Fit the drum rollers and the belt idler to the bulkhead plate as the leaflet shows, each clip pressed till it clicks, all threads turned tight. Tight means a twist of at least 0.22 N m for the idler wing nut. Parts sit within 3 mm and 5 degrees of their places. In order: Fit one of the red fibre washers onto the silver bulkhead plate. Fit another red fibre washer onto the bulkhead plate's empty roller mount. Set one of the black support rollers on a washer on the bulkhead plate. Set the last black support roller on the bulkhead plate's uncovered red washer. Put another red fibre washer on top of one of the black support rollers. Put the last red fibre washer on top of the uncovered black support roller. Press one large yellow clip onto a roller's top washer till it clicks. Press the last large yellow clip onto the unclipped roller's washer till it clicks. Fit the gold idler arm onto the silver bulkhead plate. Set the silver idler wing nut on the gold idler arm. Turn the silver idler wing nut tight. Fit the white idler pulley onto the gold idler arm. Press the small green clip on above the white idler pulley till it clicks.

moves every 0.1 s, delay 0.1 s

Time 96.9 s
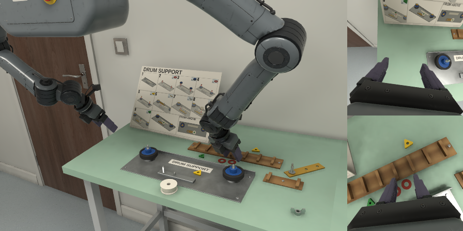C523 R542649495536586537571500430044e555536423 L423625528538583541574500432085e330539530

R500506500
hold
hold
R500493499
R499482499
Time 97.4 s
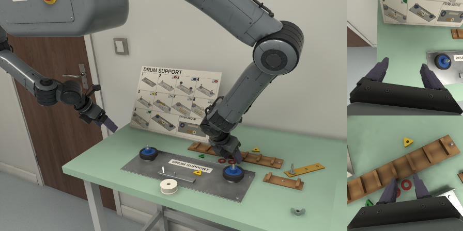C523 R542650495536585538571501430044e554536423 L423625528538583541574500432085e330539530

R498476498
R497480495
R497489496
hold
hold
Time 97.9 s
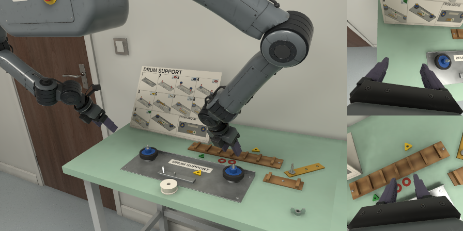C523 R541641493536586537571500430044e558531420 L423625528538583541574500432085e330539530

R500500500
R500501500
R501508502
R503516503
R503520503
R502519503
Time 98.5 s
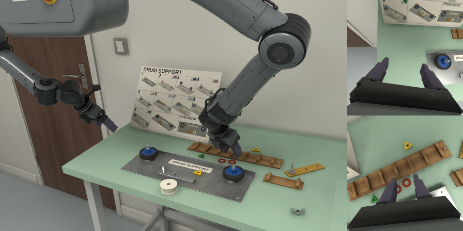C523 R542645494536586537571500430044e556533421 L423625528538583541574500432085e330539530

R501515502
R500510500
R500506499
hold
R500506499
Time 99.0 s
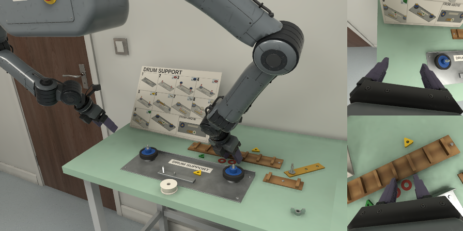C523 R542650495536585538571501430044e554536423 L423625528538583541574500432085e330539530

hold
R500504499
R500494499
R499482498
R498476498
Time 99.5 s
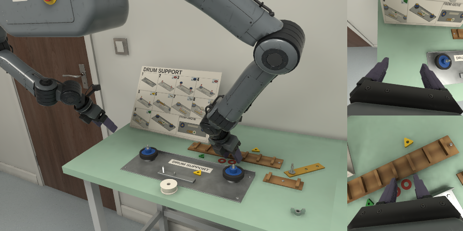C523 R542648495536586537571500430044e555536422 L423625528538583541574500432085e330539530

R497479496
R496489497
R498497499
hold
hold
R502508501
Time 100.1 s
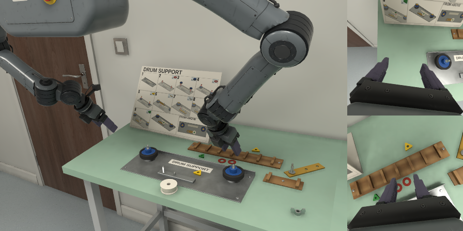C523 R541641493536586537571500430044e557531420 L423625528538583541574500432085e330539530

R503517503
R502520503
R502518503
R502515501
R501511500
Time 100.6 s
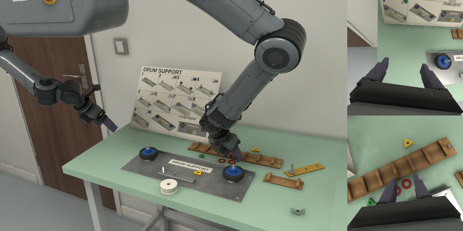C523 R542649495536586537571500430044e555536422 L423625528538583541574500432085e330539530

hold
hold
R499494499
R499482499
R498476498
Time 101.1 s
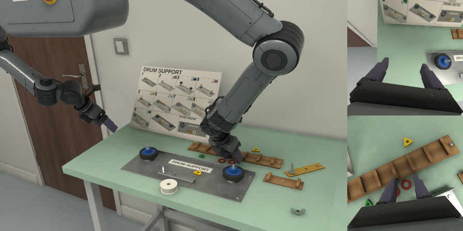C523 R542650494536585537571501430044e554536422 L423625528538583541574500432085e330539530

R497479496
R496488497
hold
R500500500
hold
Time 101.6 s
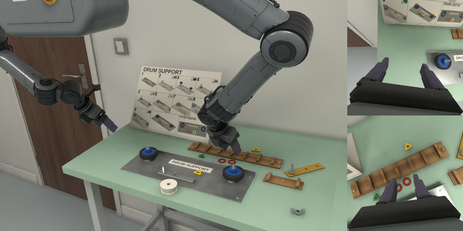C523 R541641493536586537571500430044e557531420 L423625528538583541574500432085e330539530

R501502500
R502509501
R503516503
R502519503
R502518503
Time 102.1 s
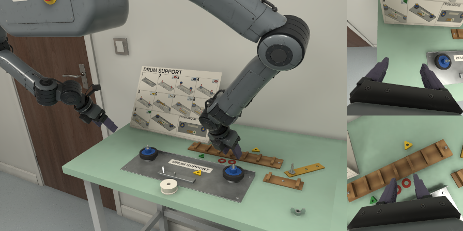C523 R542646494536586537571500430044e556533421 L423625528538583541574500432085e330539530

R502515501
R501510500
R500506500
hold
hold
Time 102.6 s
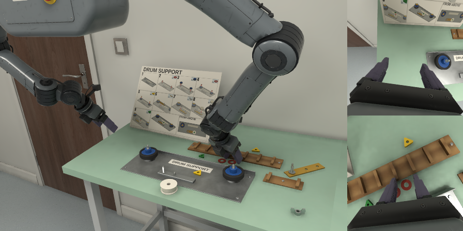C523 R542650495536585538571501430044e554537423 L423625528538583541574500432085e330539530

R500494499
R499482499
R498476498
R497479496
R497489496
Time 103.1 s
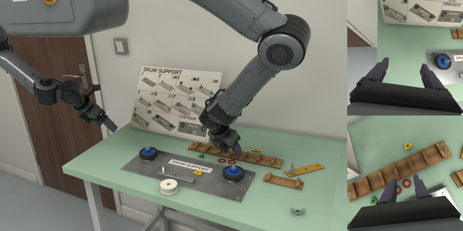C523 R542644494536586537571500430044e556533420 L423625528538583541574500432085e330539530

R498497499
hold
R500500500
R501501500
R502508501
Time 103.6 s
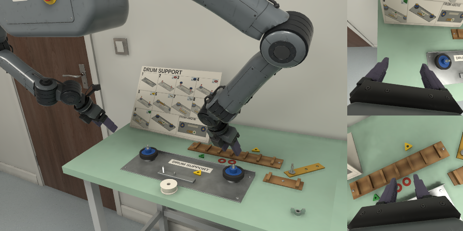C523 R541641493536586537571500430044e557531419 L423625528538583541574500432085e330539530

R502516503
R502520504
R501519503
R501514501
R500510500
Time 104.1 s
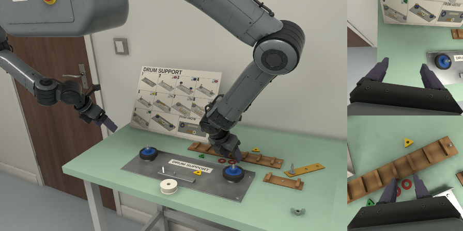C523 R542650495536586537571500430044e554536422 L423625528538583541574500432085e330539530

R500506500
hold
hold
R500494500498502500493
R497483500498505500500
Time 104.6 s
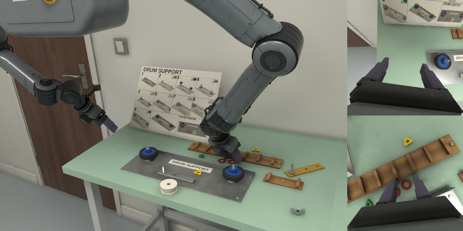C523 R542650494536585537571501429044e554537422 L423625528538583541574500432085e330539530

R490476503499511500500
R482477502500515500500
R478487503500515500500
R481497502499512500500
R489500502
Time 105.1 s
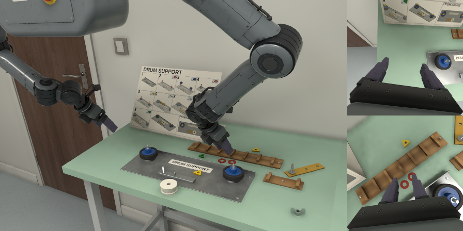C523 R534641496543586528554500416037e553538422 L423625528538583541574500432085e330539530

R497500501500502500500
hold
hold
R502509501
R504517502
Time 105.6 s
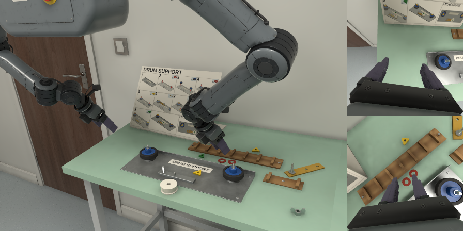C523 R533641496544586526550500414037e551540423 L423625528538583541574500432085e330539530

R504519502
R503517502
R502514501
R501510500
R500505500
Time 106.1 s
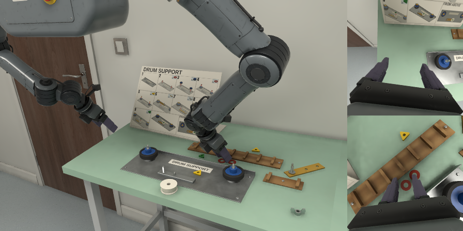C523 R535650497544586526550500414037e548544426 L423625528538583541574500432085e330539530

hold
hold
R499501500500500500489
hold
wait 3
R500501500
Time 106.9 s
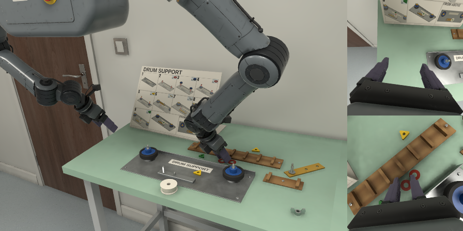C523 R535651497545586526550500414029e547544426 L423625528538583541574500432085e330539530

hold
R500501500500500500497
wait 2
R496488501500496500500
R489476502500491500500
R479469505500486500500
R466470508500483500500
R457476510500481500500
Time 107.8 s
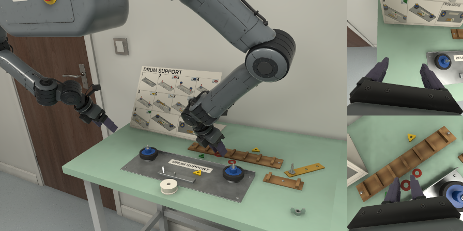C523 R529642498541586531561500421028e551540426 L423625528538583541574500432085e330539530

R453483510500480500500
R451487510500480500500
R450490510500480500500
R449494510500480500500
R449496509500480500500
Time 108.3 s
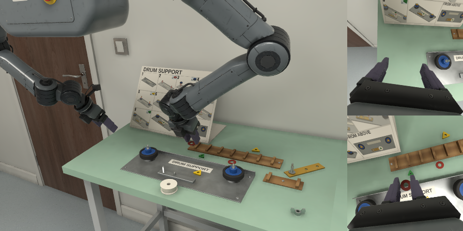C523 R504633503527586544586500449028e552540436 L423625528538583541574500432085e330539530

R449497509500480500500
R449499509500480501500
R451501509500481501500
R454502507500482500500
R462503506500486500500
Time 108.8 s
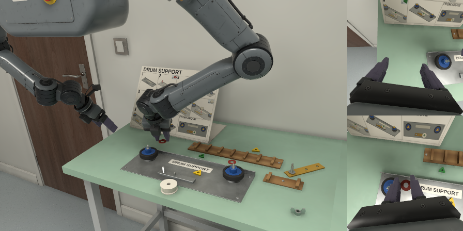C523 R476632509508586551599500484028e545546449 L423625528538583541574500432085e330539530

R472503505500490500500
R485502502500494500500
hold
hold
hold
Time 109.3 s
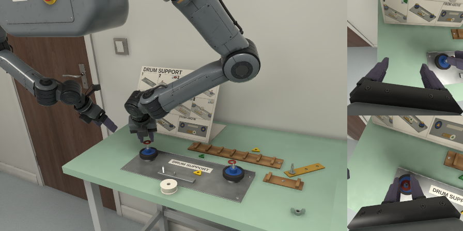C523 R463633511500586552600499501028e539549454 L423625528538583541574500432085e330539530

R500504500
R500509500
R500510500
R500509500
R500508500
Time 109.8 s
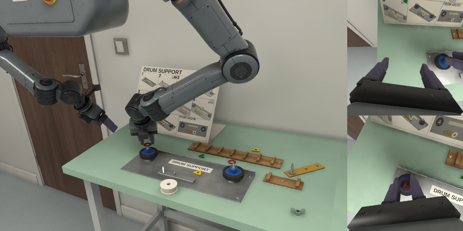C523 R463636511500586552600500501028e538550454 L423625528538583541574500432085e330539530

R500508500
R500505500
hold
hold
R500500500500500500512
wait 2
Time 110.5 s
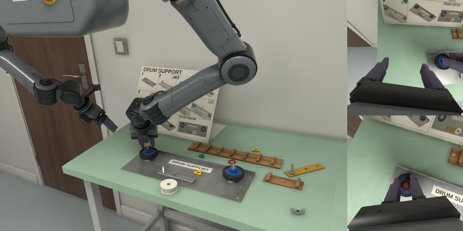C523 R463639511500586552600500501028e537551454 L423625528538583541574500432085e330539530

hold
hold
hold
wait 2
R502488500500500500497
R508479498500501500500
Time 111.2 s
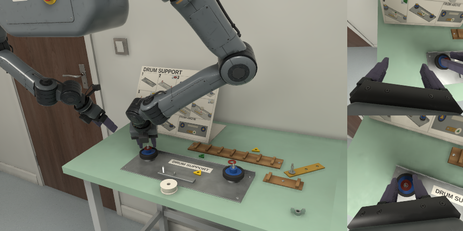C523 R463639511500586552600500501040e537551454 L423625528538583541574500432085e330539530

R526485495500503500500
R543496490500504500500
R553501488500505500500
R554503488500505500500
R553504488500505500500
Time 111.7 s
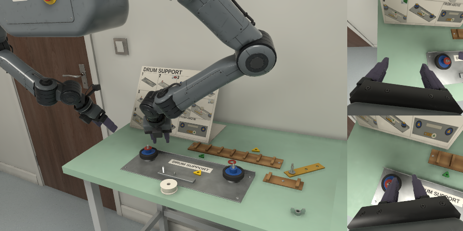C523 R480633507503586551600500495037e549542446 L423625528538583541574500432085e330539530

R554504488500505500500
R554505488500505500500
R554505489500505500500
R554506489500506500500
R554507489500506501500
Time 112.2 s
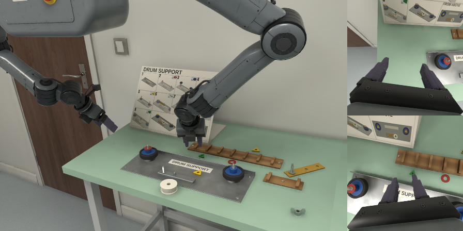C523 R510636500508586551599500485037e560529433 L423625528538583541574500432085e330539530

R552508488500505500500
R549509488500505500500
R540509491500504500500e505489495
R530508494500503500500
R515505497
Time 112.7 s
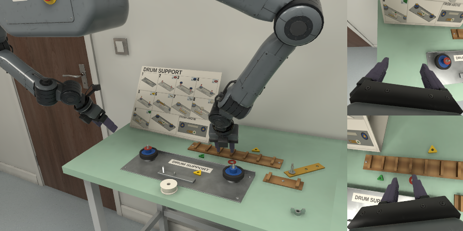C523 R535640494512586550597501476037e565521425 L423625528538583541574500432085e330539530

R504502498
hold
hold
R501512504
R501523506
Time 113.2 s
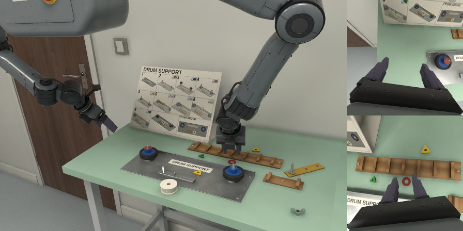C523 R541641493513586550597501475037e565520425 L423625528538583541574500432085e330539530

R499523505
R500517502
R501509500
R500503500
hold
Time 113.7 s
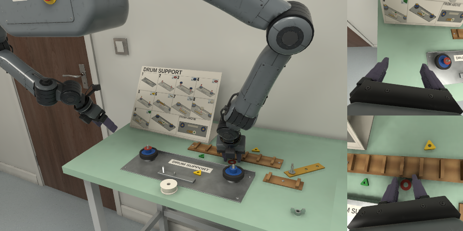C523 R541651495513586550597501475037e562527430 L423625528538583541574500432085e330539530

hold
R499501500500500500489
hold
hold
R499501500
hold
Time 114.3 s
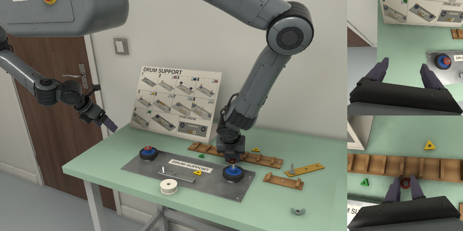C523 R541651495513586550597500474028e562527430 L423625528538583541574500432085e330539530

hold
R500501500500500500497
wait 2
R500489500
R500477498500501500500
R501468492500508500500
R499464483500515500500
R497469471501519500500
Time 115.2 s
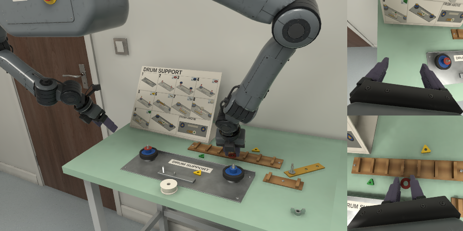C523 R541642494516586549595500470028e564522425 L423625528538583541574500432085e330539530

R496477461501521500500
R495487456501520500500
R495495457501518499500
R495501465500515499500
R496504474500511500500e496508499
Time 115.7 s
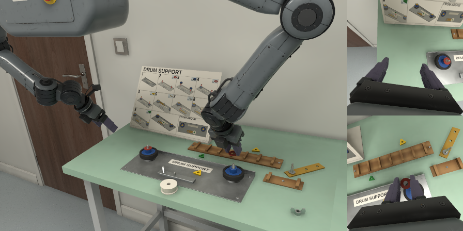C523 R539631476531585543580501440028e564517414 L423625528538583541574500432085e330539530

R499504487500506500500
R500502496
hold
hold
R500505500
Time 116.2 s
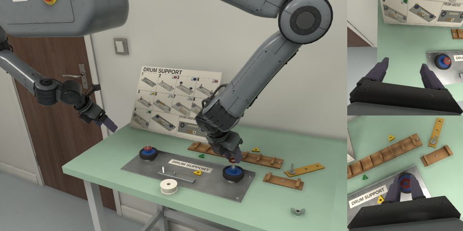C523 R538633467537585538571500430028e563519414 L423625528538583541574500432085e330539530

R500510500
R499510501
R499509500
R500509500
R500508500
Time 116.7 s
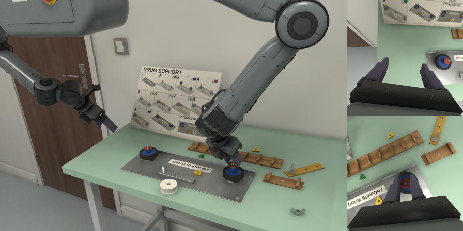C523 R538637467537585538571500430028e562522415 L423625528538583541574500432085e330539530

R501505500
hold
hold
R500500500500500500512
hold
hold
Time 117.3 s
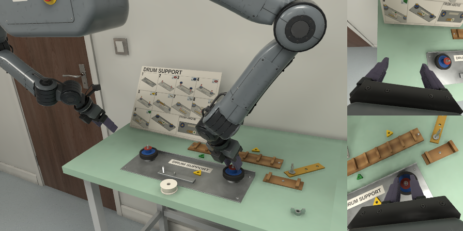C523 R538639467537585538571500430028e562523416 L423625528538583541574500432085e330539530

hold
hold
hold
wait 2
R505494508498501502504
R511489517496501504500
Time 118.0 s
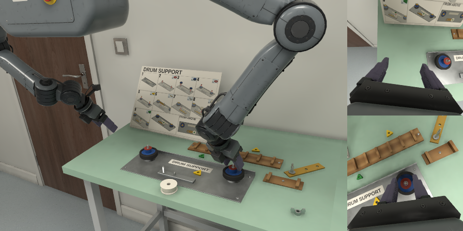C523 R538639467536585537571500430040e562523416 L423625528538583541574500432085e330539530

R518491525494502506500
R519497529493502508500
R522501533491502509500
R526504536490502510500
R528506538489503511500
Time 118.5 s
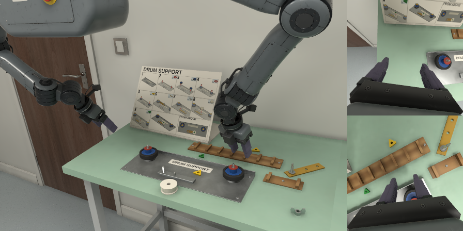C523 R549636483526593525569501427044e566516419 L423625528538583541574500432085e330539530

R527507538489503511500e500509541
R526508538489503511500
R525509537490502511500
R522509532491502510500
R517508525493502507500
